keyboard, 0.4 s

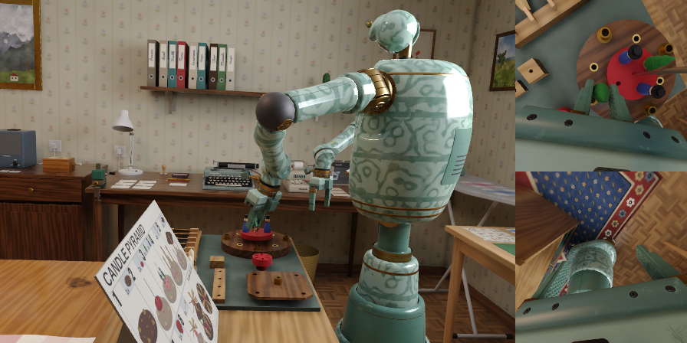R 277 398 1726, -1 100 0, 62 1 78, 110. L 6 369 1298, -28 93 24, 67 1 74, 26. Base. Camera 483, 1 15 99, 100 -5 0

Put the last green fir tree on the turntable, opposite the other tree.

L> d9 f8 w32 e5 x26
